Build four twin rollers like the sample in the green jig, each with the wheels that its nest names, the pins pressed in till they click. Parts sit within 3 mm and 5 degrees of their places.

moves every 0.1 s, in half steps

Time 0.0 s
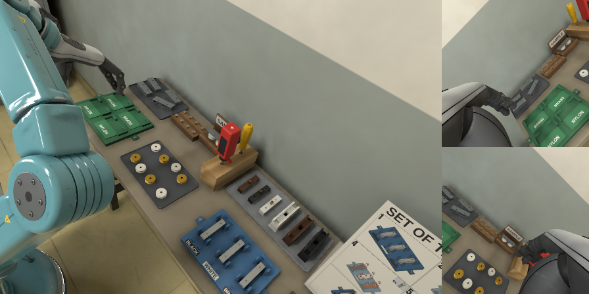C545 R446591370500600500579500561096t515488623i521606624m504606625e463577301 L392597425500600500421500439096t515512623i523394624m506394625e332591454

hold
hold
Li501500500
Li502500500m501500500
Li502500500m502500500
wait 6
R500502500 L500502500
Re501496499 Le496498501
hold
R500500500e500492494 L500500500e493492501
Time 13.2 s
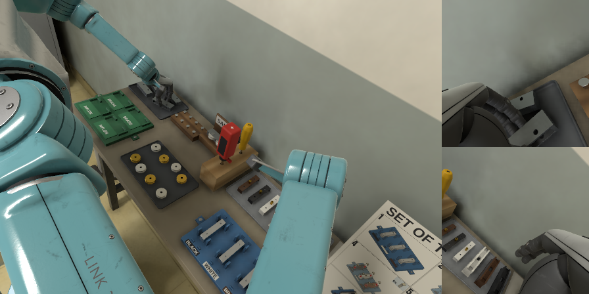C545 R557609322500600500574500567096t515488623i521606624m504606625e505561242 L471667472500600500454500411022t515473625i524437626m506436625e398581460

L501472501t502479493i498511496m499508496
L501460501t502479493i498512496m500509496
L485458498500506500500t502479494e474470516
L452464494500516500500m500509497e442462522
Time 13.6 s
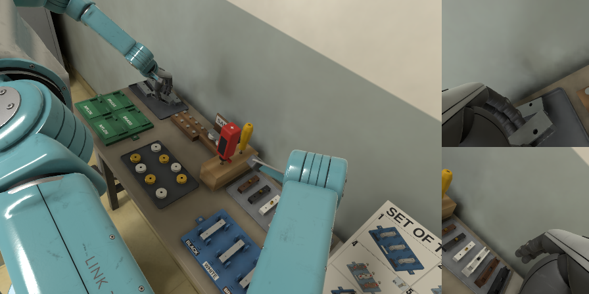C545 R557609322500600500574500567096t515488623i521606624m504606625e505561242 L469660472501600500452500413021t515473624i524437626m507436625e395577462

L415474492500528500500
L383488492500536500500
L368502487500538500500
L369514486500532500500
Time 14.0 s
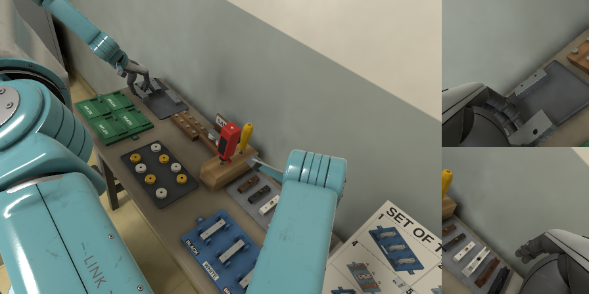C545 R557609322500600500574500567096t515488623i521606624m504606625e505561242 L445658470501600501431501427021t515473624i524437626m507436625e370571465

L394520487499522501500
L431522492
L465518497
L486510499
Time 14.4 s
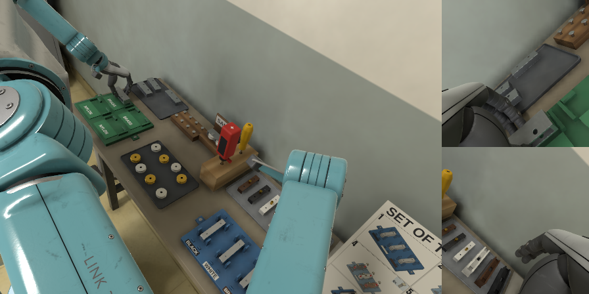C545 R557609322500600500575500567096t515488623i521606624m504606625e505561242 L432662468500600500427500432021t515473624i524437626m507436625e356570462

hold
hold
L501508501e508500503
L501516501500498500500e514504504
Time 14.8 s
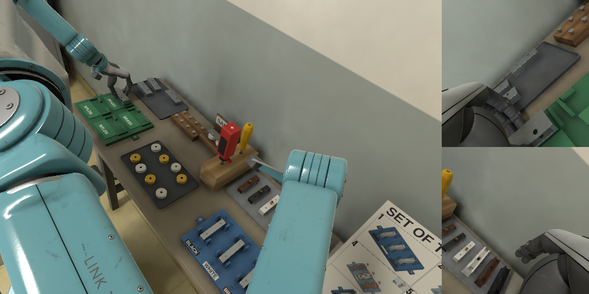C545 R557609322500600500574500567096t515488623i521606624m504606625e505561242 L432663469500600500427500432021t515473624i524437626m507436625e356570462

L504514502
L505508503
L504506504
L501508501
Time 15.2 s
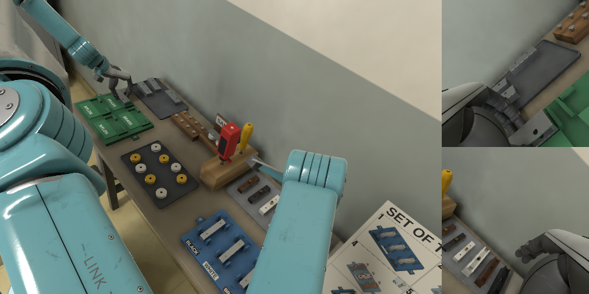C545 R557609322500600500574500567096t515488623i521606624m504606625e505561242 L432665469500600500427500431021t515473624i524437626m507437625e358571462

L501506501
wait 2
Lt502484496i499508498m499506498
Lt500494499i500503499m500502499
L500498500t500501500i500499500m500499500
Lt500501500
Lt500501500i500498500m500498500
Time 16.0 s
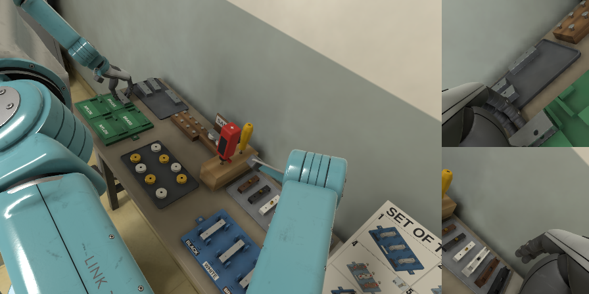C545 R557609322500600500574500567096t515488623i521606624m504606625e505561242 L432665469500600500427500431025t515476625i524436626m506435625e358571462

L500494500t500502500i500498500m500498500
L499480499t500505500i500493500m500494500
L502466496500502500500t500509499i500489500m500490500
L519470473500516500500t500506500m500491500
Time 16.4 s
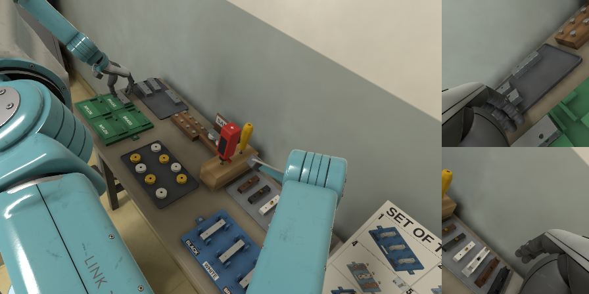C545 R557609322500600500574500567096t515488623i521606624m504606625e505561242 L433660468500600500426500433040t515482624i524427626m507427625e356569462

L541484444500532500500t500502500
L564494416500550500500e549502513
L578498398500564500500e570502515
L583498389500570500500e586502515
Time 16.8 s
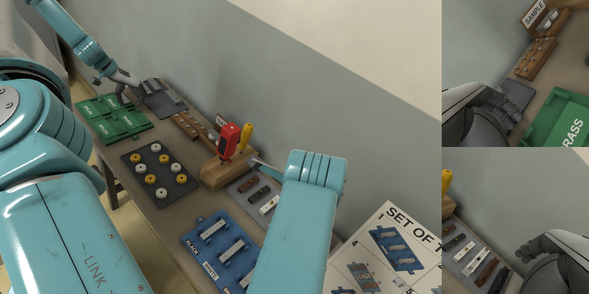C545 R557609322500600500575500567096t515488623i521606624m504606625e505560242 L447659450500600500406500466044t515483625i524424626m507424625e365569464

L583500386500572500500e600500510
L583500386500572500500e612492505
L584500387500570500500e629484495
L583500389500570500500e646472480
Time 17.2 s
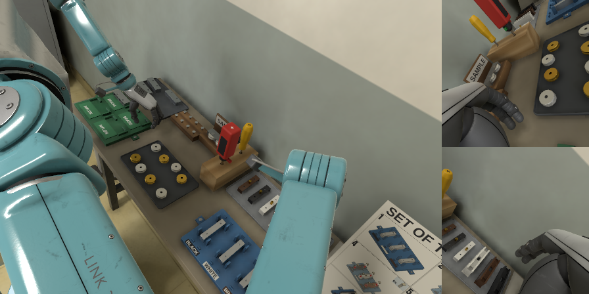C545 R557609322500600500575500567096t515488623i521606624m504606625e505561242 L464659425500600501402500518044t515483625i524424626m507424625e390568465

L583500391500570500500
L578506395499570501500
L571514405499568501500
L552520432499558499500
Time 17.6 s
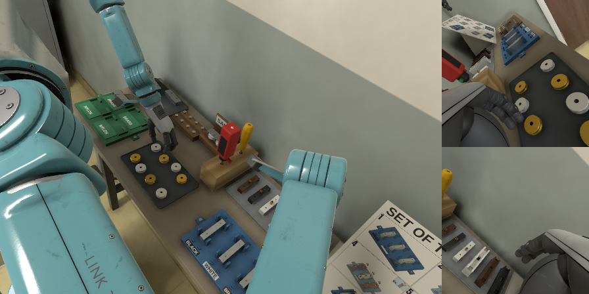C545 R557609322500600500575500567096t515488623i521606624m504606625e505561242 L480661404500600500423500563044t515483625i524424626m507424625e423560453

L531520459499544499500
L512512481500524500500
hold
hold
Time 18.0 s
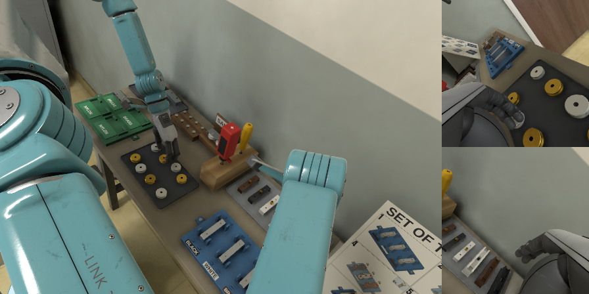C545 R557609322500600500574500567096t515488623i521606624m504606625e505561242 L483664401500600500433500574044t515483625i524424626m507424625e434558443

hold
L500524497t500493500i500506500m500505500
L500544494
L499534496t500493500i500506500m500505500
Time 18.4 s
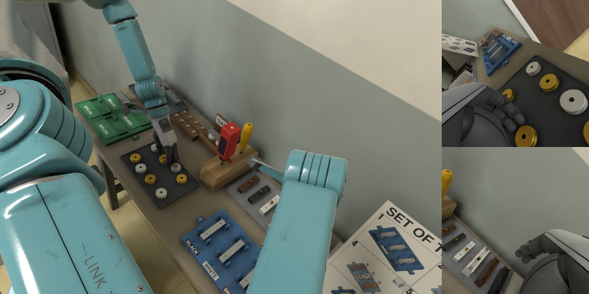C545 R557609322500600500574500567096t515488623i521606624m504606625e505561242 L483669400500600500433500574033t515477625i524429626m507428625e434562443

L499512499t500495500i500506500m500505500
Lt500495500i500506500m500505500
Lt500495500i500502500m500505500
Lt501499499m500505500
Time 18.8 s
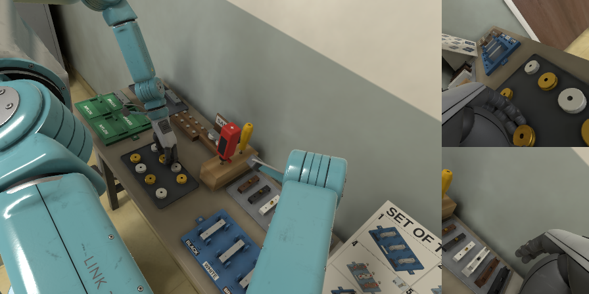C545 R557609322500600500575500567096t515488623i521606624m504606625e505561242 L483669400500600500433500574027t515474625i524432626m507433626e434564443

Lt501496499i499504499m500501500
Lt501491498i499507499m500502499
L500494500t501487497i499508498m500503498
L500480500t501487497m500504498
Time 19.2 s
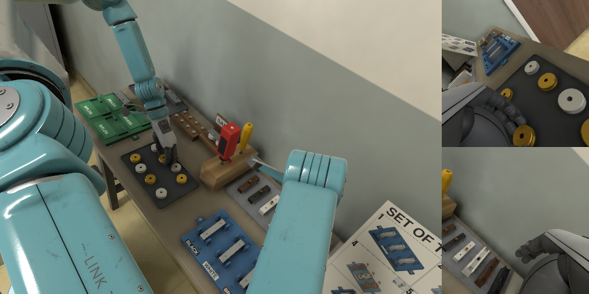C545 R557609322500600500574500567096t515488623i521606624m504606625e505561242 L482669400500600500433500574025t515474625i524434626m507434625e433563443

L494466508
L483454520497500500500
L464458540
L443472562500500500500
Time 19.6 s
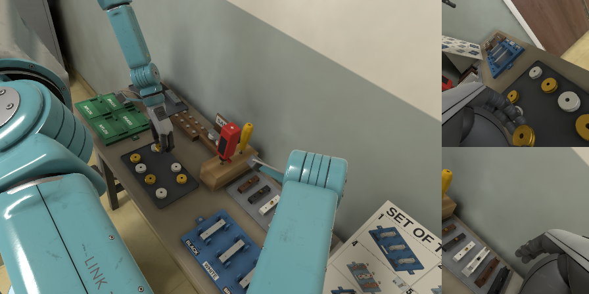C545 R557609322500600500574500567096t515488623i521606624m504606625e505561242 L477660406501600499433501574025t514473625i525434626m507434625e429555448

L428488575e422486559
L420496585e403500563
L416498592e389504559
L413500594e390506548
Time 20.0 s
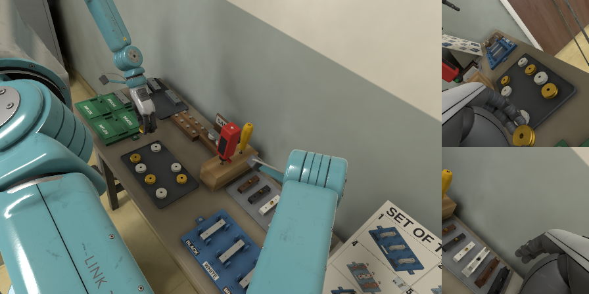C545 R557608322500600500574500567096t515488623i521606624m504606625e505561242 L460659424501600500433501574025t514473625i525434626m507434625e409554460

L413502591e390506536
L414502593e397506525
L417500593e391512517
L416500592e386524508
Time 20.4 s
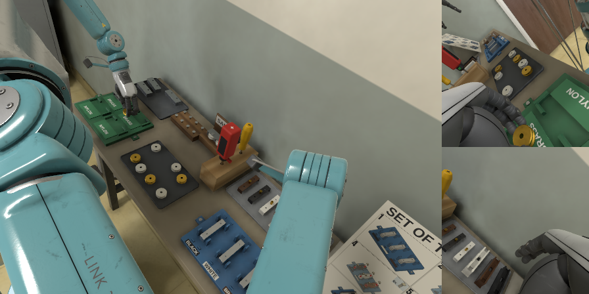C545 R557609322500600500574500567096t515488623i521606624m504606625e505561242 L442659444501600500433501574025t514473625i525434626m507434625e386556467

L416502592e385532498
L417502590e400536490
L424506584e420536486
L441516566e455534489
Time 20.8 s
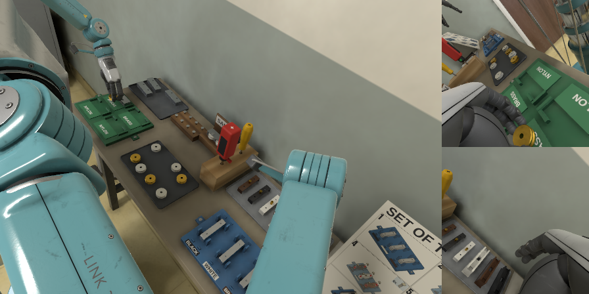C545 R557609322500600500574500567096t515488623i521606624m504606625e505561242 L425660462501600500433501574025t514473625i525434626m507434625e364563465

L461526546e483528493
L484528525
L501522510
L504512502
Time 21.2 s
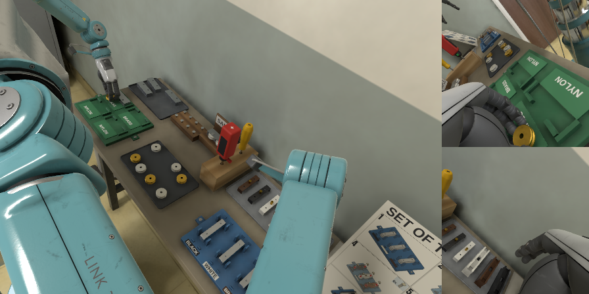C545 R557609322500600500575500567096t515488623i521606624m504606625e505561242 L422666467501600500433501574025t514473625i525434626m507434625e363568464

hold
hold
L503502500t502489498
L506504500t501495499i499503499m500502499
Lt500501500i500499500m500499500
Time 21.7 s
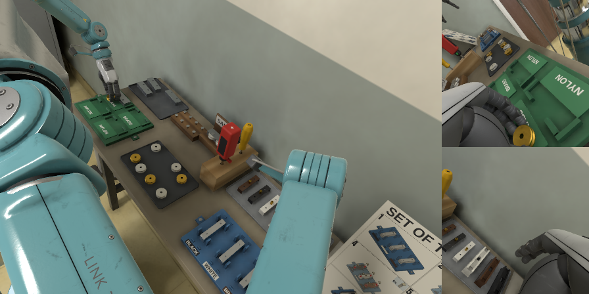C545 R557609322500600500575500567096t515488623i521606624m504606625e505561242 L423666467500600500433500574025t514474625i525434626m507434625e364569464

Li500499500
L500498500t500501500i500498500m500498500
L496496498t500502500i500498500m500498500
L484492485499500501500t500504500i500496500m500496500
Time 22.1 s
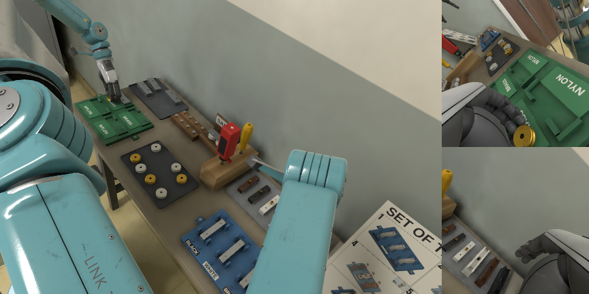C545 R557609322500600500574500567096t515488623i521606624m504606625e505561242 L423666467500600500433500574030t514476625i525431626m507431625e364569464

L469490474t501505500i500494500m500494500
L460492482
L456498496i499498500m500498500
L465500509
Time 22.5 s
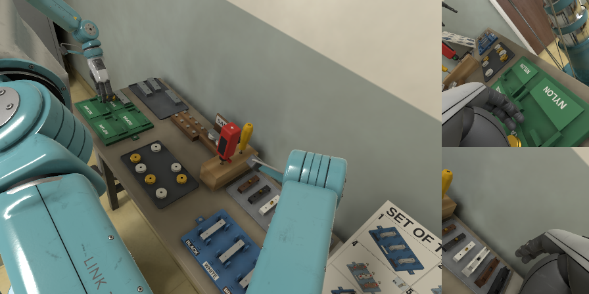C545 R557609322500600500574500567096t515488623i521606624m504606625e505561242 L415664464500600500433500574040t515480625i524425626m507426625e356566463

L479500519
L500500524
L517502525
L527504524
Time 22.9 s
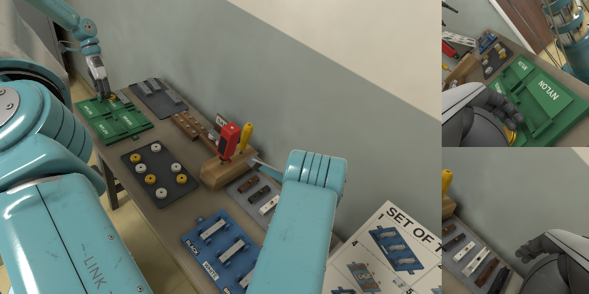C545 R557609322500600500575500567096t515488623i521606624m504606625e505561242 L414665468500600499433501574039t515480625i524426626m507426625e357567463

L526508523
L516506515
hold
hold
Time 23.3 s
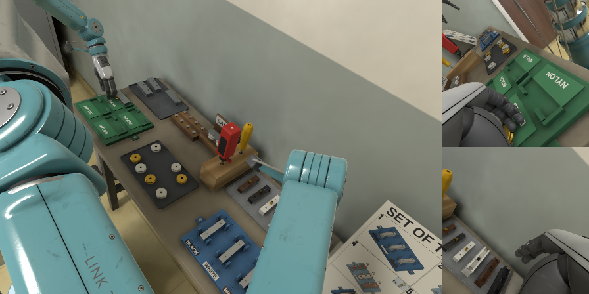C545 R557609322500600500574500567096t515488623i521606624m504606625e505561242 L417666471500600499433501574039t515480625i524426626m507426625e362569464

hold
L496486496t500502500i500498500m500498500
L495472488
L509468471
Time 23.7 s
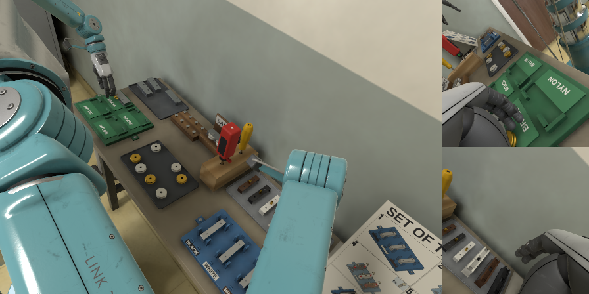C545 R557609322500600500574500567096t515488623i521606624m504606625e505561242 L417662469500600500433500574043t515482625i524424626m507425625e359567463

L530474446
L553486418
L567494398
L573498387500500500500
